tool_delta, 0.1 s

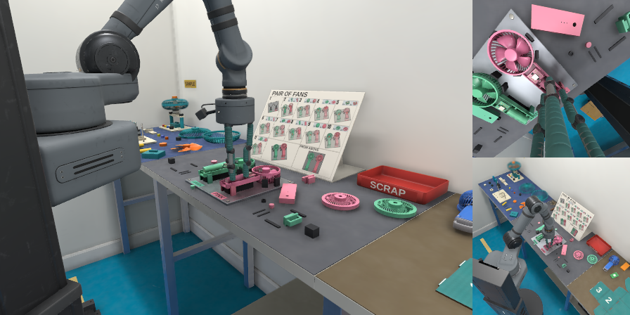R -8 257 785, -1 100 0, 58 1 -81, 35. Base. Camera 319, -1 26 96, 100 3 0

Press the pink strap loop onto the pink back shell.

R506502485500500500500 B500500500
